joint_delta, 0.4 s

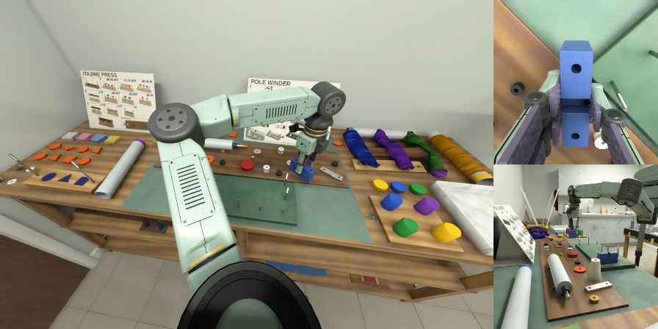R joints -33 107 82 107 72 92 -116, 655 -184 108, 1 -1 -100, -64 77 -1, 23. Torso joints 618. Base. Head 2 45. Camera 237 3 530, 71 2 -71, 3 -100 0

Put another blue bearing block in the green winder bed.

R454481401561469576836477 B500500500
